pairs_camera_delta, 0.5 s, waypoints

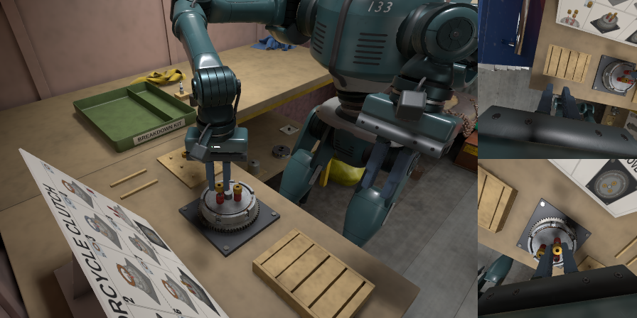R -40 50 627, 0 81 59, -100 -2 2, 18. L 204 38 450, -18 88 43, -67 -43 60, 18. Base. Camera 515, -1 -81 -58

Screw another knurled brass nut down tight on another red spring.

R: position x=+0 y=+8 z=+6 rotation rx=-0.1 ry=+0.1 rz=+0.1 grip=-18 | L: position x=+0 y=-1 z=+1 | base forward=+0 left=+0 turn_left=+0.0
